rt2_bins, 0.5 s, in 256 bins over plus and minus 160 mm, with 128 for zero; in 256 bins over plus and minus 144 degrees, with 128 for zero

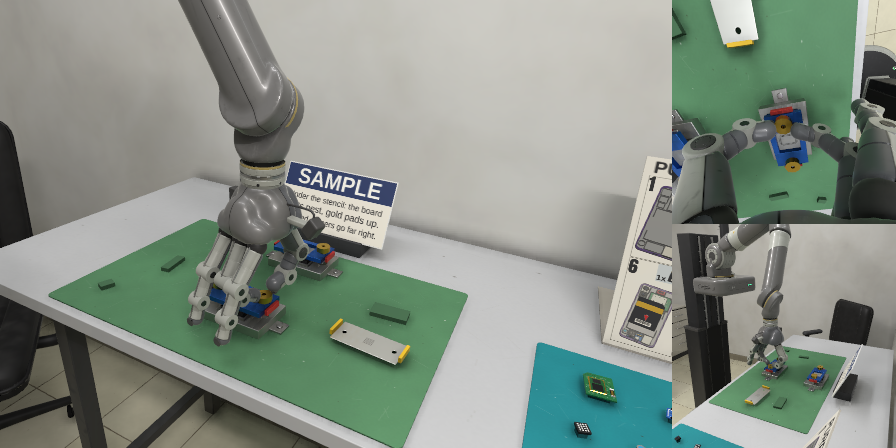R 493 -175 875, 0 0 -100, -99 11 0, 17, tips 0 -22 158, 30 96 176, 0 18 160, -30 95 176. Camera 59 -571 1254, 77 49 -41, 56 -83 6

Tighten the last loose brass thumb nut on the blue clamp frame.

0 128 127 127 128 128 177 216 128 127 128 128 135 125 128 130 128 128 135 125
